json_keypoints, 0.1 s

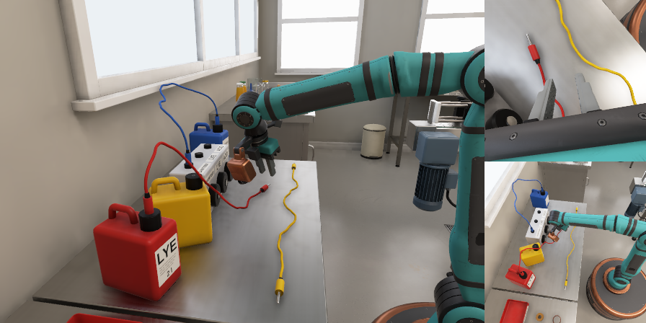R 646 12 119, -5 -39 -92, -99 12 0, 30. Camera 180 866 497, 52 -79 -34, -84 -54 -2
{"arm": {"points": [651.7, 58.3, 229.4, 670.5, 8.7, 118.9, 620.8, 14.7, 119.0]}}

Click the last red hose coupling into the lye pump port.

{"arm": {"points": [682.9, 24.4, 189.3, 708.1, -27.9, 81.3, 658.1, -28.5, 81.4]}}
